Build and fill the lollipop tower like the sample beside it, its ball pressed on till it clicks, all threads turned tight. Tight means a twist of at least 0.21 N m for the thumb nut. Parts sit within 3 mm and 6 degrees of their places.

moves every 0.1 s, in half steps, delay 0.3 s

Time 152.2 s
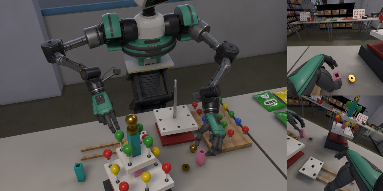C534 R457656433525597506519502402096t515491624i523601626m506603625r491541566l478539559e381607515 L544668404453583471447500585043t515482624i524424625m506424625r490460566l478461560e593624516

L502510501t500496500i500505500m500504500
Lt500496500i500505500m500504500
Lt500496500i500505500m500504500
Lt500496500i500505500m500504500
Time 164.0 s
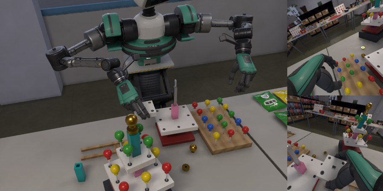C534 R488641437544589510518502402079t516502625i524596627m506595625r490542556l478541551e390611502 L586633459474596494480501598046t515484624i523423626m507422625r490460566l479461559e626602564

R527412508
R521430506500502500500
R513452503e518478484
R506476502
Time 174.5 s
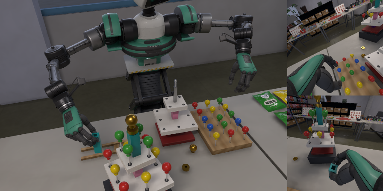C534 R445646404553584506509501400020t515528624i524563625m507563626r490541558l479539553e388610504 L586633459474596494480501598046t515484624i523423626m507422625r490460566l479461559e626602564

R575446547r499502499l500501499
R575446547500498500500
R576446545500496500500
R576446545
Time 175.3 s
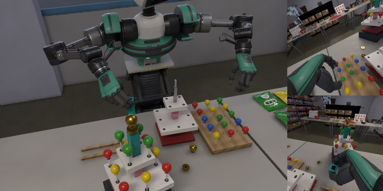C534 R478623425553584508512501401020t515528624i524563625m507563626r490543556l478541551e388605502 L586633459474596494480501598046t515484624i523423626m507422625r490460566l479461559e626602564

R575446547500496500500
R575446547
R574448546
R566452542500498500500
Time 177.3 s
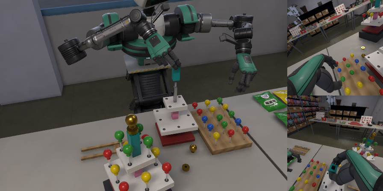C534 R521601448552585510515503401020t516528624i524563625m507563626r490543556l478542551e415595482 L586633459474596494480501598046t515484624i523423626m507422625r490460566l479461559e626602564

R500534500
R499526502
hold
hold
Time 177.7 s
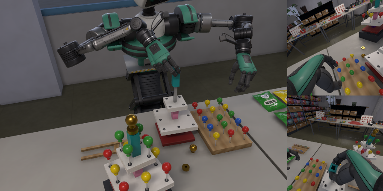C534 R520609448552585510515502401020t516528624i524563625m507563626r490543556l478542551e413598483 L586633459474596494480501598046t515484624i523423626m507422625r490460566l479461559e626602564

hold
R500516500
R500534500
R499546502
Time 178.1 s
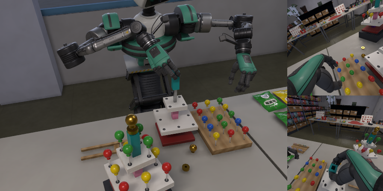C534 R520612449552585510515502401020t516528624i524563625m507563626r490543556l478542551e412600483 L586633459474596494480501598046t515484624i523423626m507422625r490460566l479461559e626602564

R500550503
R502546501e493514505
R502538501e495508503
R499528502
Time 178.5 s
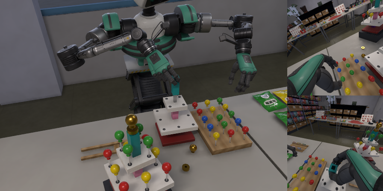C534 R520619448552585510515502401020t516528624i524563625m507563626r490543556l478542551e411603484 L586633459474596494480501598046t515484624i523423626m507422625r490460566l479461559e626602564

R499522502
R500512503
hold
hold
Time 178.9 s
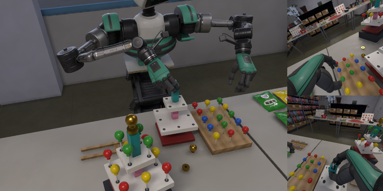C534 R520627448552585510515502401020t516528624i524563625m507563626r490543556l478542551e410606485 L586633459474596494480501598046t515484624i523423626m507422625r490460566l479461559e626602564

R502500501500498500500t501511497i499494498m499494498
Rt500499500i500499500m500499500
Ri500501500m500501500
R496498502t500499500i500502500m500502500
R478486498t500499500i500502500m500502500
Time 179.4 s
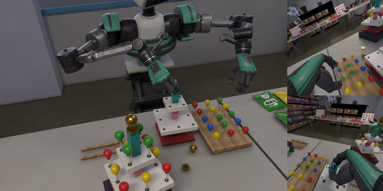C534 R520628448552585510516502401021t516527624i524564625m507563626r490543556l478542551e409607485 L586633459474596494480501598046t515484624i523423626m507422625r490460566l479461559e626602564

R458476492t500497500i500502500m500502500
R436480477499498504500t500492500i500508500m500509499r500498504l501499503
R427498460498492509500t500488500i500513500m500513499r500499503l500499503
R452530439498484516500t500487500i500514500m500514500r500498507l501498506
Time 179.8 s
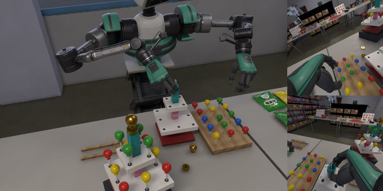C534 R517627448552585510516502401026t516525624i524566626m507566626r490543556l478542551e408606486 L586633459474596494480501598046t515484624i523423626m507422625r490460566l479461559e626602564

R485558422495478519500r500499504l500499503
R509572418493474522500t499496500r500500504l500500503
R517576421491474524500r500500502l500500502e553510468
R524576425490474523500m499501500r500500502
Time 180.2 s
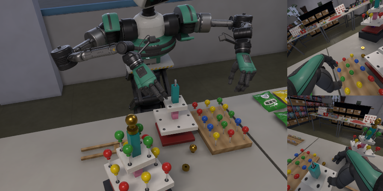C534 R505628440545588513522503403050t516514625i524579626m507579625r490542560l478540555e402606490 L586633459474596494480501598046t515484624i523423626m507422625r490460566l479461559e626602564

R530574427488474521500r500500502l501500501
R538576433487476520500l501500501
R544576435485476522500r500499501
R551576436484474520500l500499501
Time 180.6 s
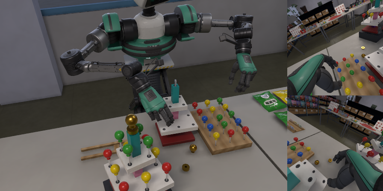C534 R508646421525596516543503410058t515510625i524583626m506583626r490541564l478540558e413609483 L586633459474596494480501598046t515484624i523423626m507422625r490460566l479461559e626602564

R557574441484474520500
R557574448483478518500
R552572457484482513500
R534564473488488508500l501500500
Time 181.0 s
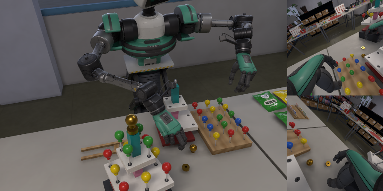C534 R516661408510599511558503419058t515510625i524583626m506584626r490540566l478539559e433613478 L586633459474596494480501598046t515484624i523423626m507422625r490460566l479461559e626602564

R516550490
R504528498497498500500
R503508500
hold
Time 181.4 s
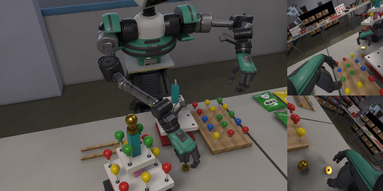C534 R526677398498600502569503428058t515510625i524583626m506584626r490540566l479539560e455617478 L586633459474596494480501598046t515484624i523423626m507422625r490460566l479461559e626602564

hold
hold
hold
R498512499t500505500i499495500m500495500
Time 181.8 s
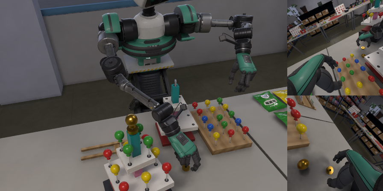C534 R526679398498600501570502428058t515510625i524583626m506584626r490540566l479539560e457618479 L586633459474596494480501598046t515484624i523423626m507422625r490460566l479461559e626602564

R498524499
R499528502i500495500m500494500
R500524500t500504500i500495500m500494500
R500518500497502500500t500504500i500495500m500494500
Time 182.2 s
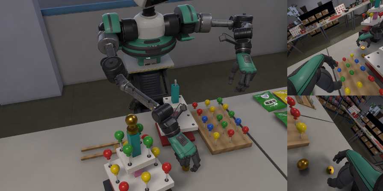C534 R526681398498600501570502428053t515512625i524580626m506581626r490540566l479539560e458618479 L586633459474596494480501598046t515484624i523423626m507422625r490460566l479461559e626602564

R500514500t500504500i500494500m500494500
R499508502500500500500t500504500i500494500m500494500
Rt500505500i500494500m500494500
R500500500t500505500i500494500m500494500
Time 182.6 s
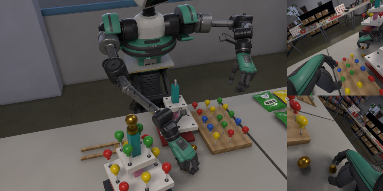C534 R526686398498600500569501428041t515517625i524574626m506573626r490540566l479539560e460621480 L586633459474596494480501598046t515484624i523423626m507422625r490460566l479461559e626602564

R500500500t500505500i500494500m500494500
Rt500505500i500494500m500494500
Rt500506500i500494500m500494500
Rt500504499i500498499m500498499
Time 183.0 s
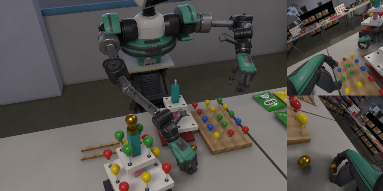C534 R526687398498600500569502428028t515523625i524566626m506566626r490540566l479539560e460621480 L586633459474596494480501598046t515484624i523423626m507422625r490460566l479461559e626602564

Rt501511497i499496498m500496497r500500498l500500498
Rt501518495i499493497m500493496r500500497
R500496500t501519495i499491497m500492496r500500497l501500497
R500476500i498490497m500491496r500500497
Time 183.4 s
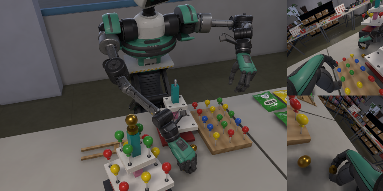C534 R526687398498600500569501428024t515524625i524562626m506562626r490540566l479539560e460621481 L586633459474596494480501598046t515484624i523423626m507422625r490460566l479461559e626602564

R499452502t501512497i498493498m500493498r500500497l501501497
R498430512500494500500m500494498r500500497e457468484
R498412522500488500500t501513497r500500497l500500498
R493408538500480500500t502515496i499492498m499493497r500501497l500500498
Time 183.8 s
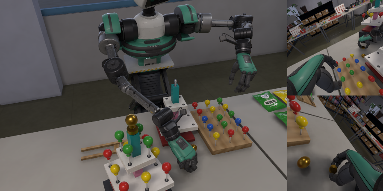C534 R526684398498600500569502428021t515526624i524563625m506562625r490540562l479539556e459621480 L586633459474596494480501598046t515484624i523423626m507422625r490460566l479461559e626602564

R492410552500474500500t502517496i499491498m499492497l500500498
R491412559503470500500t502518495i499490497r500501498l500501498
R493410561503468500500r500501498
R493412561502468501500t501518495l500501499
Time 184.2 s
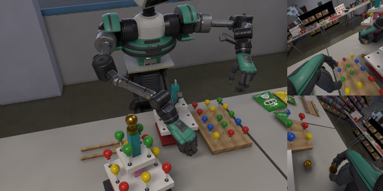C534 R525666404498600500577501436022t515526624i524563626m506562625r490540558l479540553e448614477 L586633459474596494480501598046t515484624i523423626m507422625r490460566l479461559e626602564

R493412561500468500500r500501499l500501499e464468500
R491412562501468498500e469466501
R491412562503468500500
R493412561502468501500
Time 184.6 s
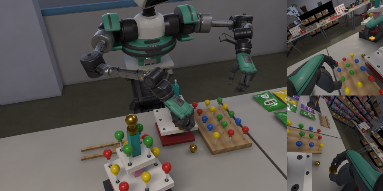C534 R524650415498600500588502453021t515526624i524562626m506562625r490541556l478541551e437609476 L586633459474596494480501598046t515484624i523423626m507422625r490460566l479461559e626602564

R491414559502468501500
R492414558503470500500
R493420553503472500500
R494436543500476500500
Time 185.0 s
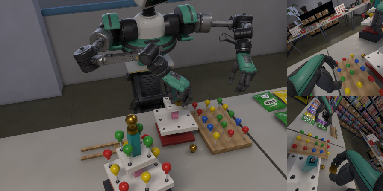C534 R522629430498600500597502477021t515526624i524562626m506562625r490542556l478541551e431602477 L586633459474596494480501598046t515484624i523423626m507422625r490460566l479461559e626602564

R496456530500484500500
R499476517502492501500
hold
R500498500
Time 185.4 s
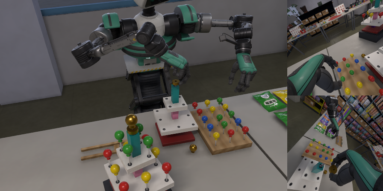C534 R520613440499600500600501496021t515526624i524562626m506562625r490542556l478541551e430597477 L586633459474596494480501598046t515484624i523423626m507422625r490460566l479461559e626602564

hold
R500498503e496494502
R503498522e490496503
R504500539501498498500e485502503
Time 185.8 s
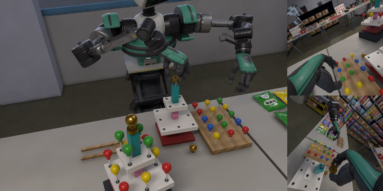C534 R520612442498600501600502498021t515526624i524562626m506562625r490542556l478541551e431596477 L586633459474596494480501598046t515484624i523423626m507422625r490460566l479461559e626602564

R503510535
R501520521
R503526510t501513497i498493498m500495498r499501500
R500526503
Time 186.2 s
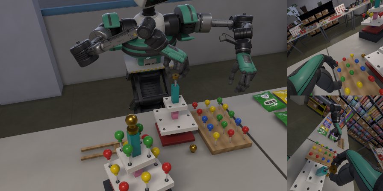C534 R521612447499600501600501499021t515526624i524562626m506562625r490542556l478541551e429596477 L586633459474596494480501598046t515484624i523423626m507422625r490460566l479461559e626602564

R499516502
Rt501513497
hold
R500498500
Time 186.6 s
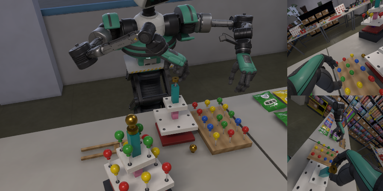C534 R521617449499600501600501499022t515526624i523563626m506562625r490543556l478541551e427599478 L586633459474596494480501598046t515484624i523423626m507422625r490460566l479461559e626602564

Rt501514496i499491497m500494497
R500502500t501515496m500493497
R500506500t501516496
R500508500
R499508502
R499506502
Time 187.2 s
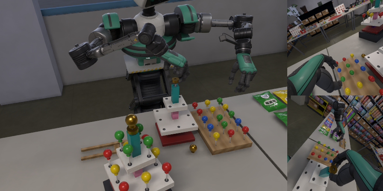C534 R521618449499600501600501499021t515526624i524562626m506562625r490543556l478541551e427599478 L586633459474596494480501598046t515484624i523423626m507422625r490460566l479461559e626602564

R500504500
R500504500
hold
R499502502
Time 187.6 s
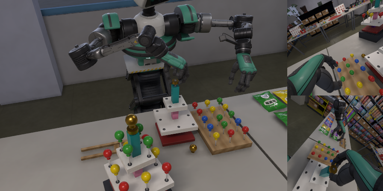C534 R521620449499600501600501499021t515526624i524563626m506562625r490543556l478541551e427600478 L586633459474596494480501598046t515484624i523423626m507422625r490460566l479461559e626602564

R499500502500504500500
R499498502500516500500t502516496i498490497
R500498500500532500500t502515496
R498498499500560500500m500493498
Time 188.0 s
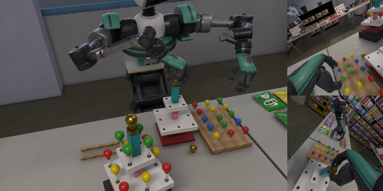C534 R521620449499600501600501499021t515526624i524563626m506562625r490543556l478541551e426601478 L586633459474596494480501598046t515484624i523423626m507422625r490460566l479461559e626602564

R498500499500584500500i499491497e479472507
R498500499500594500500t502517496i499490497
R498498499500594500500t502519495i498489497m500492497
R500500500500594500500t502521494i498488496m500491496
